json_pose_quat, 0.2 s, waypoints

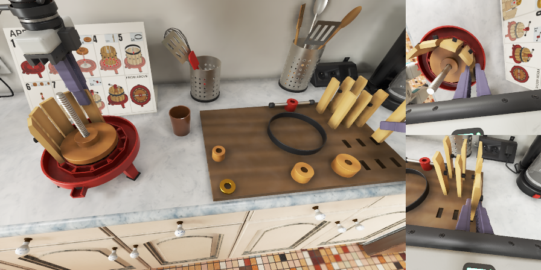R 549 -531 83, 78 10 -62, 12 -99 -1, 11. L 543 304 176, 1 0 -100, 99 11 1, 11. Base. Head 1 46. Camera 150 1 456, 69 1 -72, 1 -100 0
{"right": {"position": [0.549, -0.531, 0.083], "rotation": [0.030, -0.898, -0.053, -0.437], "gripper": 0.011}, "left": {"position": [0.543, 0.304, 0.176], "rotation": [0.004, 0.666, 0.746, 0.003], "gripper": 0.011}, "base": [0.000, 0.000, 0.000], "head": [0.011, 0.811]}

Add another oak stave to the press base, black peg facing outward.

{"right": {"position": [0.546, -0.511, 0.117], "rotation": [0.030, -0.897, -0.053, -0.438], "gripper": 0.000}, "left": {"position": [0.543, 0.304, 0.180], "rotation": [0.005, 0.666, 0.746, 0.003], "gripper": 0.024}, "head": [0.010, 0.809]}
